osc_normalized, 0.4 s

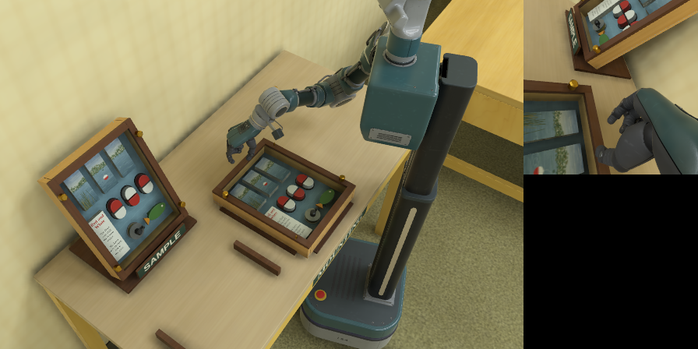R 452 64 117, 3 3 -100, 84 54 4, 21, tips 15 22 125, 16 73 125, 6 43 74, -10 40 66, -22 39 59. Base. Camera 100 1062 1326, 17 -61 -77, -96 -27 0

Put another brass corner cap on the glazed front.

[0.012, -0.673, -0.003, -0.005, 0.009, 0.106, 0.55, 0.000, 0.000, 0.000, 0.000, 0.000, 0.000, 0.000, 0.000, 0.000, 0.000, 0.000, 0.000, 0.000, 0.000, 0.000, 0.000, 0.000, 0.000]
